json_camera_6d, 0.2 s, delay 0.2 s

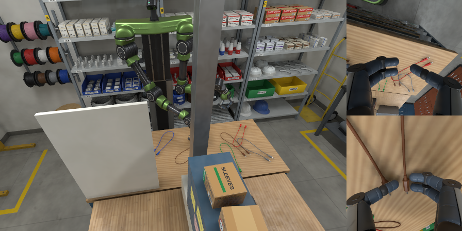R 195 221 1493, 13 72 69, -60 -49 63, 20, tips 0 -19 128, 12 18 130, -12 18 130. L 439 -59 1587, 10 89 44, 95 -22 22, 21, tips 0 20 130, 12 -18 130, -12 -19 130. Base. Camera 1113, -3 -78 -63
{"right": {"position": [0.195, 0.221, 1.493], "rotation": [-0.788, 0.497, -0.365, -0.602, -0.491, 0.630], "gripper": 0.020, "thumb": [0.000, -0.019, 0.128], "index": [0.012, 0.018, 0.130], "middle": [-0.012, 0.018, 0.130]}, "left": {"position": [0.439, -0.059, 1.587], "rotation": [-0.290, -0.395, 0.872, 0.951, -0.218, 0.218], "gripper": 0.021, "thumb": [0.000, 0.020, 0.130], "index": [0.012, -0.018, 0.130], "middle": [-0.012, -0.019, 0.130]}, "base": [0.000, 0.000, 0.000]}

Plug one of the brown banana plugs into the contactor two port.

{"right": {"position": [0.193, 0.226, 1.498], "rotation": [-0.788, 0.496, -0.365, -0.603, -0.498, 0.624], "gripper": 0.012, "thumb": [0.000, -0.015, 0.129], "index": [0.012, 0.014, 0.130], "middle": [-0.012, 0.013, 0.130]}, "left": {"position": [0.439, -0.059, 1.586], "rotation": [-0.290, -0.395, 0.871, 0.951, -0.219, 0.218], "gripper": 0.021, "thumb": [0.000, 0.020, 0.130], "index": [0.012, -0.018, 0.130], "middle": [-0.012, -0.019, 0.131]}, "base": [0.000, 0.000, 0.000]}
